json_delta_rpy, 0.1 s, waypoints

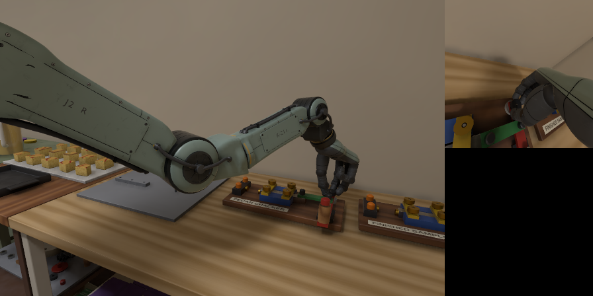R 767 -398 61, 0 0 -100, 77 -64 0, 20, tips 19 35 148, 31 75 150, 8 73 149, -13 49 70. Base. Camera -17 -432 362, 87 43 -24, 44 -90 0

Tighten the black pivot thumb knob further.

{"arm": {"position": {"x": 0.2, "y": 0.2, "z": 0.2}, "rotation": {"roll": 0.0, "pitch": 0.0, "yaw": -3.5}, "grip": 0.04, "thumb": {"thumb_x": 2.2, "thumb_y": 19.2, "thumb_z": -5.9}, "index": {"index_x": -1.9, "index_y": -11.3, "index_z": -3.5}, "middle": {"middle_x": -1.2, "middle_y": -9.5, "middle_z": -4.3}, "ring": {"ring_x": -1.0, "ring_y": 0.9, "ring_z": -2.6}}, "base": {"forward": 0.0, "left": 0.0, "turn_left": 0.1}}
